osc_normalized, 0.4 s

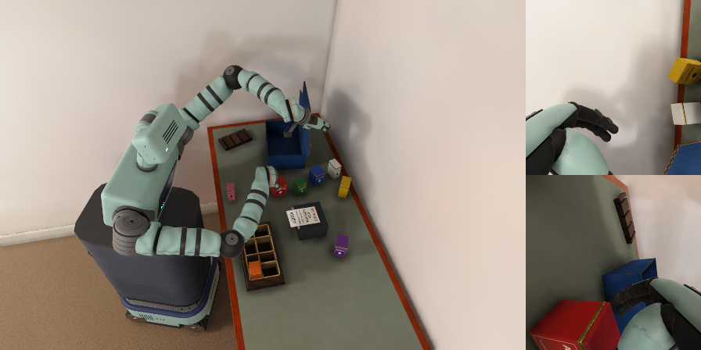R 519 214 836, 47 22 -86, -43 90 -1, 70, tips 13 -2 104, 20 81 105, 5 81 105. L 650 320 1048, 0 57 -82, -100 0 0, 65, tips 13 -1 105, 20 -78 106, 5 -78 106. Base. Camera 609 -734 1956, -10 65 -75, 99 15 0

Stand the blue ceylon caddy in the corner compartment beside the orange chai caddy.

[0.032, 0.017, -0.054, 0.000, 0.000, 0.000, 0.15, 0.000, 0.077, 0.000, 0.000, -0.065, 0.000, 0.000, -0.067, 0.000, 0.000, 0.000, 0.000, 0.000, 0.000, 0.000, -0.61, 0.000, 0.000, 0.000, 0.000, 0.000, 0.000, 0.000, 0.000, 0.000, 0.000, 0.000, 0.000]
